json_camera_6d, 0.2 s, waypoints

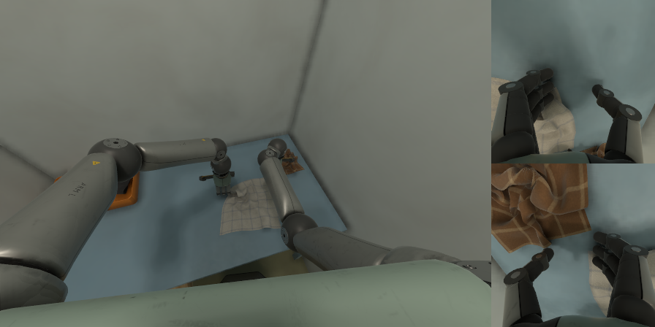R 128 34 924, 1 41 91, 11 91 -41, 62, tips 0 -41 145, 23 39 146, 0 39 147, -23 40 147. L -111 99 876, -8 42 90, -13 -90 41, 61, tips 0 40 145, 23 -39 147, 0 -39 147, -23 -39 146. Base. Head -6 53. Camera 1589, 0 -60 -80
{"right": {"position": [0.128, 0.034, 0.924], "rotation": [0.994, -0.102, 0.032, 0.106, 0.906, -0.409], "gripper": 0.062, "thumb": [0.000, -0.041, 0.145], "index": [0.023, 0.039, 0.146], "middle": [0.000, 0.039, 0.147], "ring": [-0.023, 0.040, 0.147]}, "left": {"position": [-0.111, 0.099, 0.876], "rotation": [-0.988, 0.086, -0.131, -0.133, -0.905, 0.405], "gripper": 0.061, "thumb": [0.000, 0.040, 0.145], "index": [0.023, -0.039, 0.147], "middle": [0.000, -0.039, 0.147], "ring": [-0.023, -0.039, 0.146]}, "base": [0.000, 0.000, 0.000], "head": [-0.099, 0.919]}

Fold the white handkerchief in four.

{"right": {"position": [0.128, 0.036, 0.927], "rotation": [0.994, -0.107, 0.025, 0.108, 0.905, -0.411], "gripper": 0.063, "thumb": [0.000, -0.042, 0.145], "index": [0.023, 0.039, 0.146], "middle": [0.000, 0.039, 0.147], "ring": [-0.023, 0.040, 0.146]}, "left": {"position": [-0.112, 0.101, 0.878], "rotation": [-0.988, 0.091, -0.124, -0.135, -0.903, 0.407], "gripper": 0.062, "thumb": [0.000, 0.040, 0.145], "index": [0.023, -0.039, 0.147], "middle": [0.000, -0.039, 0.147], "ring": [-0.023, -0.040, 0.147]}, "base": [0.000, 0.000, 0.000], "head": [-0.098, 0.919]}
